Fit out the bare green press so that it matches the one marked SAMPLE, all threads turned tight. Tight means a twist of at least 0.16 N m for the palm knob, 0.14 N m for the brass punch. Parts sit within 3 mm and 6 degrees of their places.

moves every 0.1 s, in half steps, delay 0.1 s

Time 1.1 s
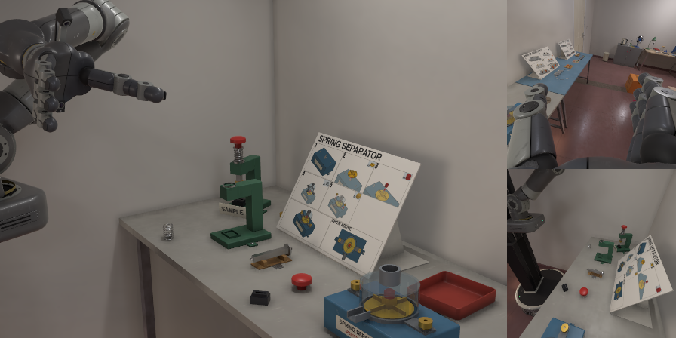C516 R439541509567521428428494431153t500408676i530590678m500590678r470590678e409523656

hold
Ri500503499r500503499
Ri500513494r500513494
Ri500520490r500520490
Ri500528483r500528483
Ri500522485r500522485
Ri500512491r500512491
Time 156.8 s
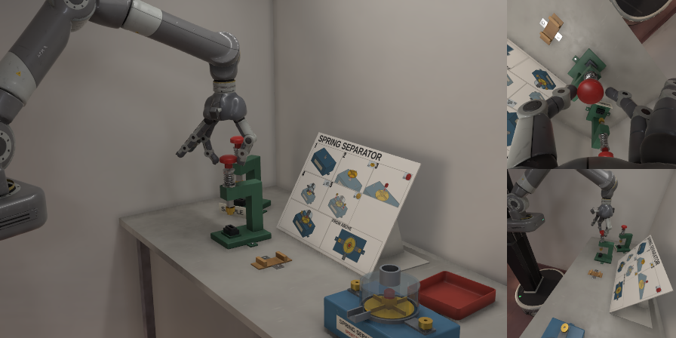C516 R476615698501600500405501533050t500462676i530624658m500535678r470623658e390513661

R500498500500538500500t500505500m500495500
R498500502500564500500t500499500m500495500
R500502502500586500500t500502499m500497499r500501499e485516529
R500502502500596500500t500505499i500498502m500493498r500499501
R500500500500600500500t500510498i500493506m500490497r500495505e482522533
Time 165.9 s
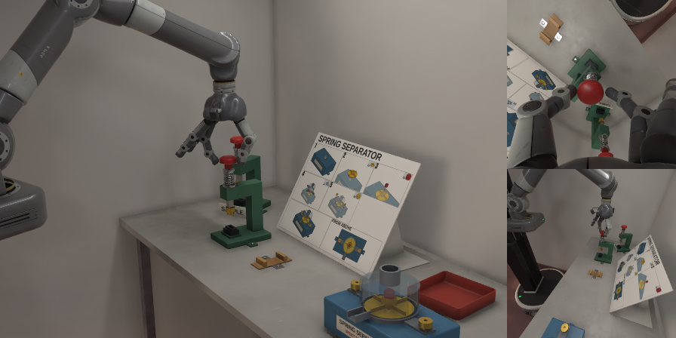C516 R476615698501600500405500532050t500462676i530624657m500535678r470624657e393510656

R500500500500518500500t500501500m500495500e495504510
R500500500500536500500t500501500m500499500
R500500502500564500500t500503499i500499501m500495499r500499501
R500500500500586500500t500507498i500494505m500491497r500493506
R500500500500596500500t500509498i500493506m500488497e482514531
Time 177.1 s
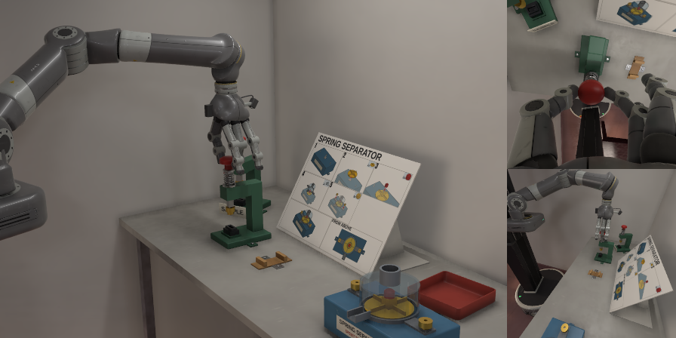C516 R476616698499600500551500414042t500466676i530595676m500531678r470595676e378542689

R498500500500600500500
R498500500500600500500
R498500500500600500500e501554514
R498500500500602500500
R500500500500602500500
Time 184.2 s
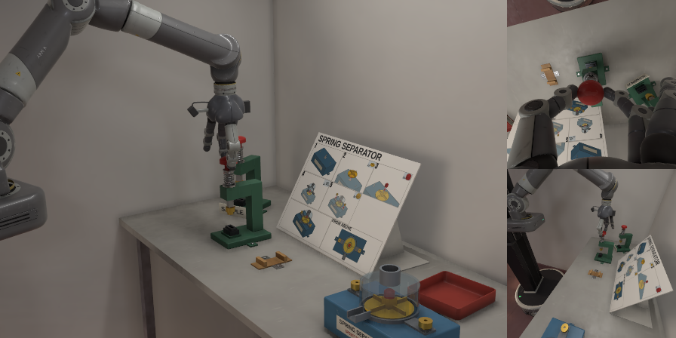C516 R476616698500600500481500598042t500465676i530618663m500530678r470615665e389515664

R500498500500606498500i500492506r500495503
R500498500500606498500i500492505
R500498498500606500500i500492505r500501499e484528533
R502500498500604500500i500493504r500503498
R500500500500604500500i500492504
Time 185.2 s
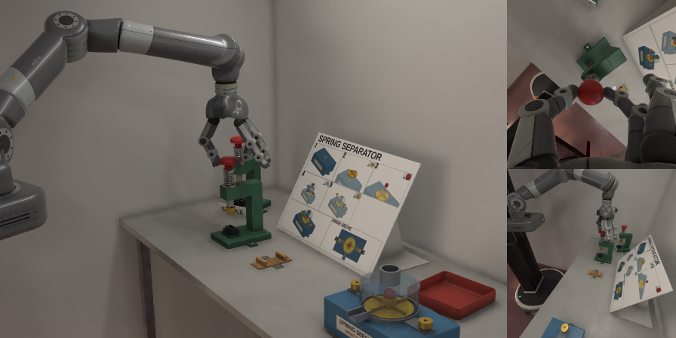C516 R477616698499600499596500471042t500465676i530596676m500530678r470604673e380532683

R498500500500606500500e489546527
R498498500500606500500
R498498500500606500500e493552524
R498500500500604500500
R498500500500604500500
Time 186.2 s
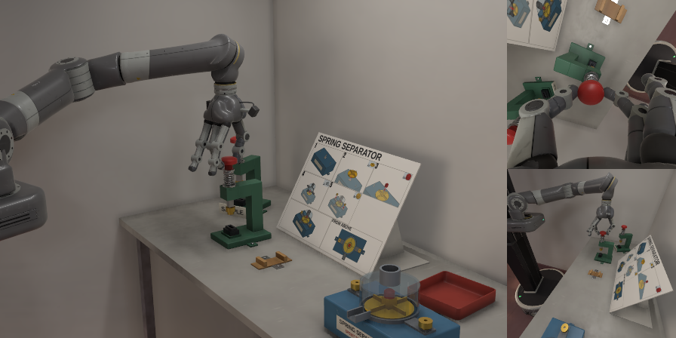C516 R476616698500600500429500429042t500465676i530595676m500530678r470604673e378560695

R498500502502606500500
R500500502502606500500e512556501
R500500502500604500500
R500500500500602500500
R500500494500592500500
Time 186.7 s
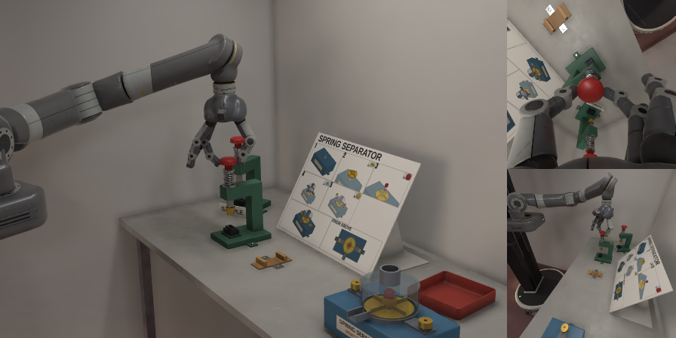C516 R476616699501600500403501522040t500465676i530595676m500528678r470604673e381576696

R500502492500576502500
R498502492500554502500t500514496m500484495
R498502494500536502500
R498502492500522500500
R498502494500514500500
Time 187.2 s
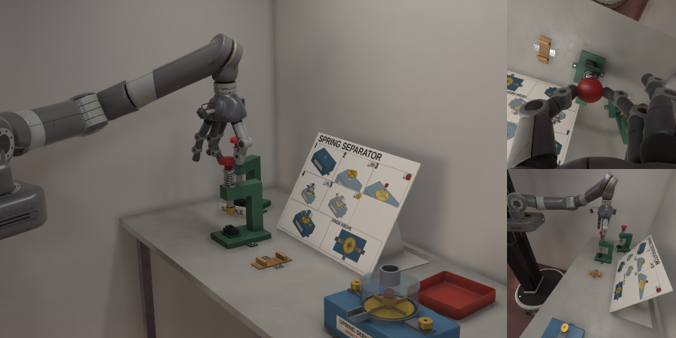C516 R476616699501600500428500570041t500464676i530595676m500528677r470604673e384583695

R498502496500510502500
R498502496500508502500
R498502496498506500500
R498502496498506500500
hold
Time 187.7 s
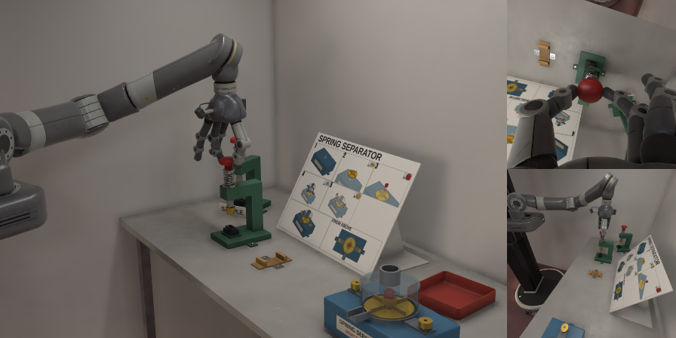C516 R476616699501600500433500574041t500465676i530595676m500529677r470604673e385584694

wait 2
R500500500500500500500
hold
R498500498
hold
R500500500500500500500
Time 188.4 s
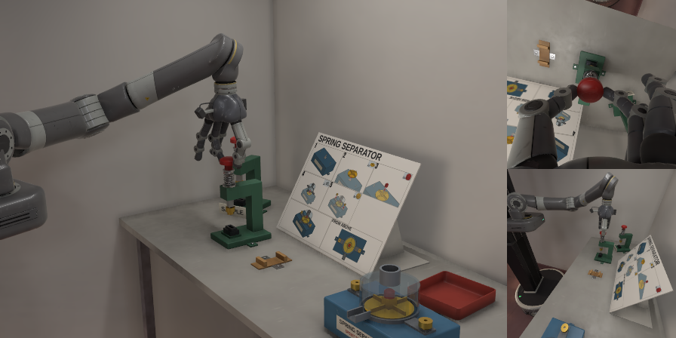C516 R477616699501600500434500575041t500465676i530595676m500529677r470604673e385584694

hold
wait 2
R498502498500502500500t500510498m500488497r500503498
R496502494500504500500t500503499m500496499r500501499
Rt500499500m500501500r500501500
Rt500498500m500502500
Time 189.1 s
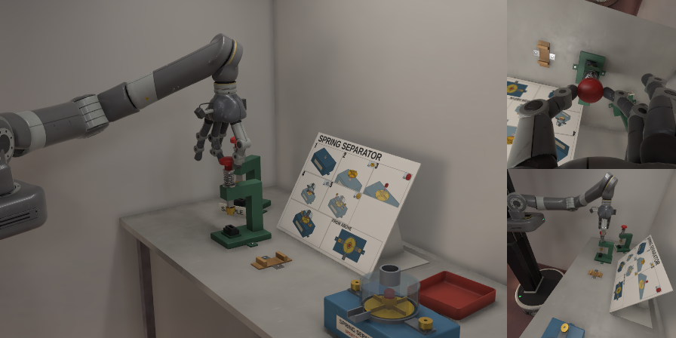C516 R476616699501600501434500575042t500464676i530595676m500530678r470603674e385584694

Rt500497500m500503500r500502499
Rt500496500i500502499m500505500r500502499
Rt500493500i500515492m500509500r500511493
Rt500495500i500517491m500507500r500514490
Rt500498500i500516490r500510493
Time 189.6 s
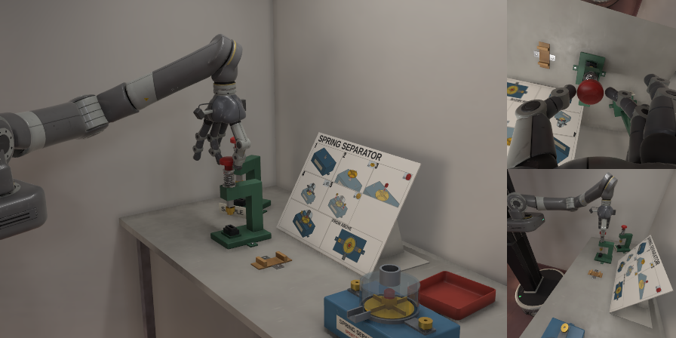C516 R476616698501600500435500576055t500459676i530603672m500537678r470609670e384585694

R500494500t500501500i500515490
R500482498t500501500i500513490r500506495
R498464492502500500500r500506494
R495448482508500498500i500503497r500507494
R490440468516500495500i500505496
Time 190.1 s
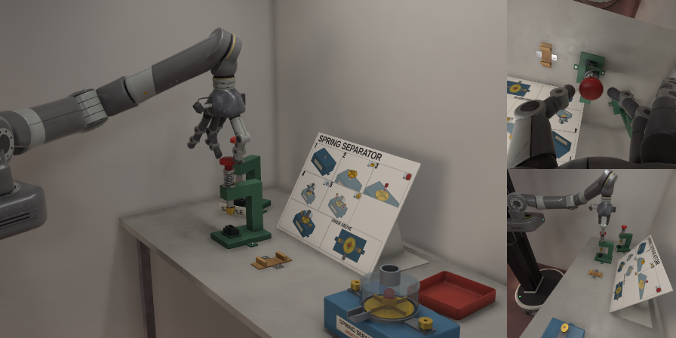C516 R476611697501600502435499576059t500458676i530620661m500540678r470620661e384581695

R484442453522498493500i500505496
R481452441526498491500
R479462433530500490500
R479474433530502490500
R481484443528502493500
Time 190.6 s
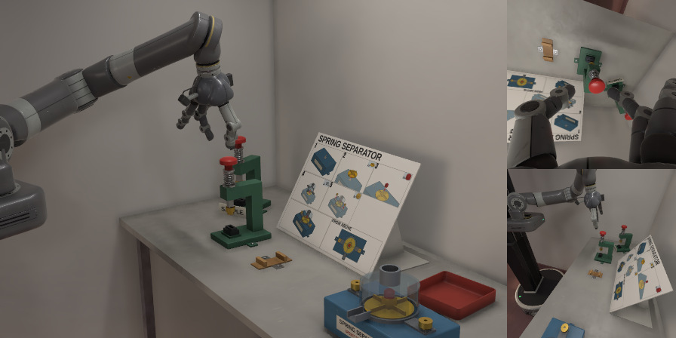C516 R471597683509596527433486573059t500458676i530623658m500540678r470625657e379568696

R486490457520500495500
R490496470512500497500
R495498484506502498500
R498498494
R500500498500500500500
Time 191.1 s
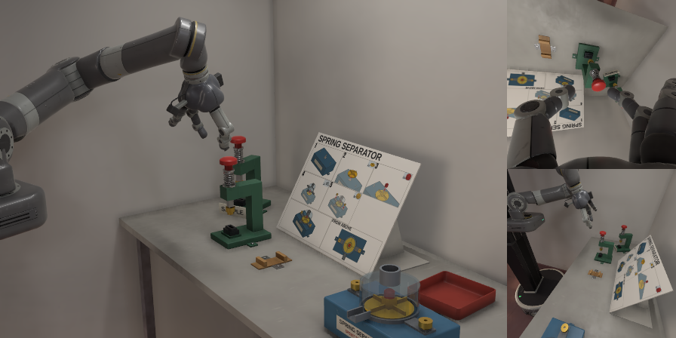C516 R468595674514590540433479571059t500458676i530623658m500540678r470625657e377560695

hold
R500500500
hold
hold
hold
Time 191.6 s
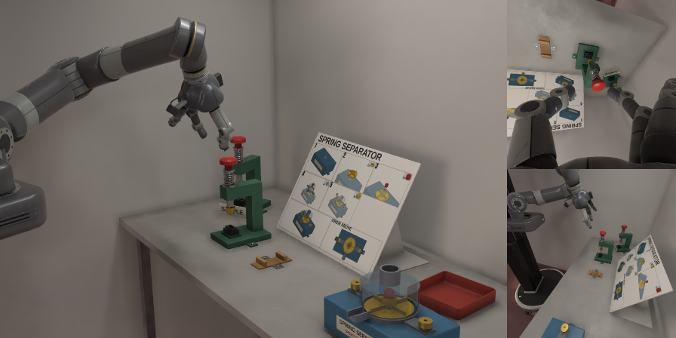C516 R468595674514590540433479571059t500458676i530623658m500540678r470625657e377560695

hold
hold
hold
hold
hold
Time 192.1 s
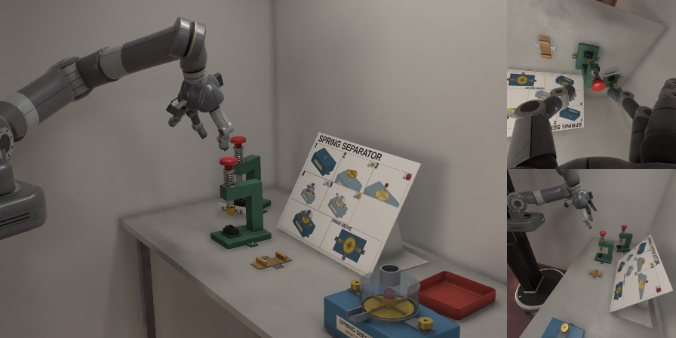C516 R468595674514590540433479571059t500458676i530623658m500540678r470625657e377560695

hold
hold
hold
hold
hold
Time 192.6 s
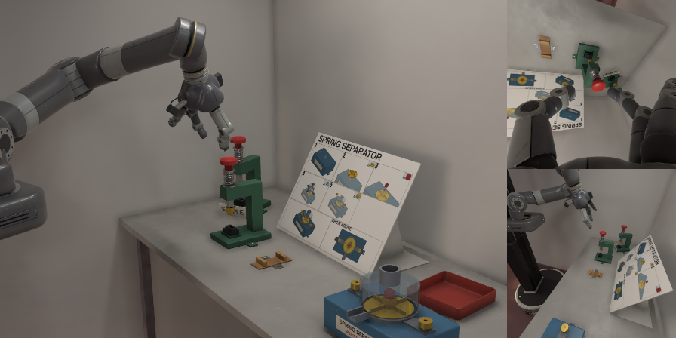C516 R468595674514590540433479571059t500458676i530623658m500540678r470625657e377560695

done
